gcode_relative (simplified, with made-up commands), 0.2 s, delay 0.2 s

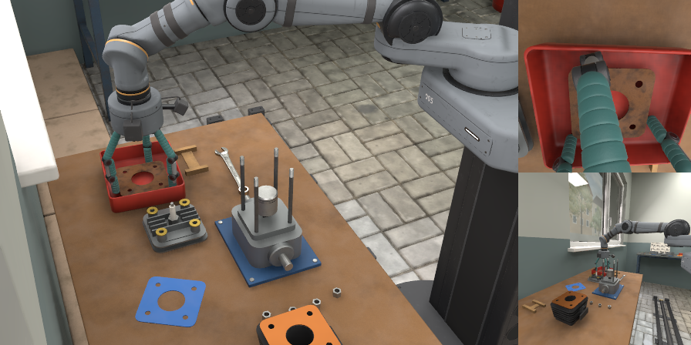R 669 -242 12, 0 0 -100, 64 -77 -1, 117. Base. Camera 863 844 852, -30 -74 -61, -92 38 0

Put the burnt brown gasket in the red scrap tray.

G91 G1 X0.5 Y0.1 Z-0.7 A-0.1 B0.1 C0.1 S101.7
